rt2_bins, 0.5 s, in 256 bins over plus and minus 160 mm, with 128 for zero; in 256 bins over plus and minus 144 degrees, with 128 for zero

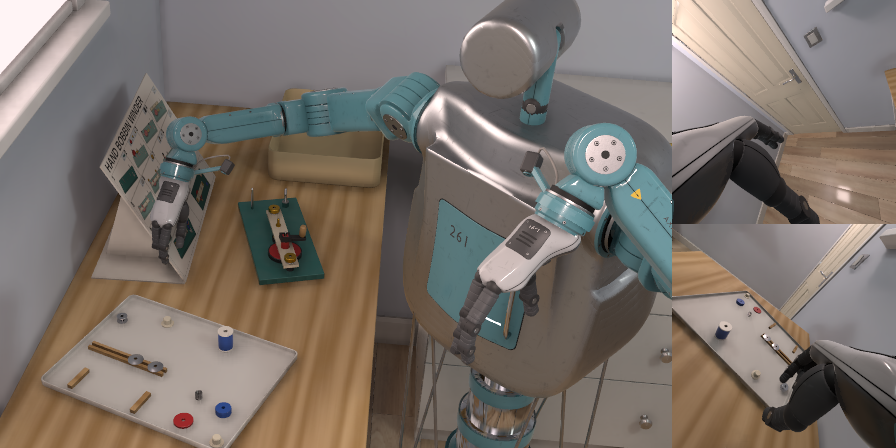R 361 -546 123, 0 0 -100, 87 49 0, 26, tips 15 17 124, 15 74 126, 6 43 74. L 426 267 504, 0 0 -100, -100 0 0, 96, tips 15 12 123, 21 -106 124, 4 -106 125. Base. Camera 1133 766 1188, -56 -62 -55, -76 65 5

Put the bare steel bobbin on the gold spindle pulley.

0 181 122 95 128 128 110 217 129 134 127 129 120 126 128 129 126 128 128 128 128 128 128 0 128 128 128 128 128 128 128 128 128 128 128 128
